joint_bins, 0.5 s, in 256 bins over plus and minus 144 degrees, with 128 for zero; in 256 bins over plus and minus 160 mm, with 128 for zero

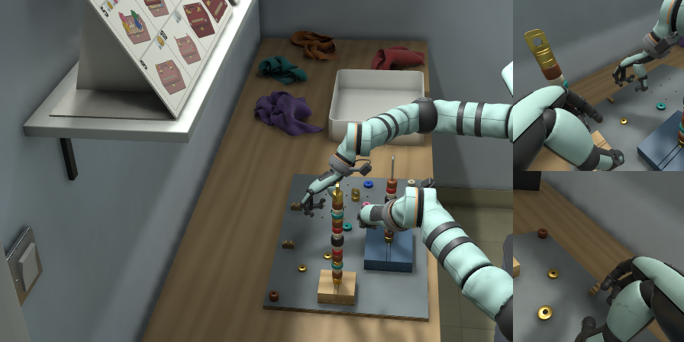R joints 94 43 -55 87 86 -78 78, 659 -6 98, -8 29 -95, 97 24 -1, 25, tips 13 13 90, 13 66 92, 5 36 62. L joints 88 89 -48 124 108 -59 77, 529 149 192, -8 -51 -86, -98 21 -4, 28, tips 13 -12 104, 13 -67 106, 5 -36 62. Torso joints 98. Base. Camera 516 1463 1176, 17 -83 -54, -98 -17 -5

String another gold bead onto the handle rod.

131 111 126 105 123 135 116 79 128 128 128 128 128 128 128 128 128 126 129 127 122 131 126 122 88 128 128 128 128 128 128 128 128 128 128 128 128 128
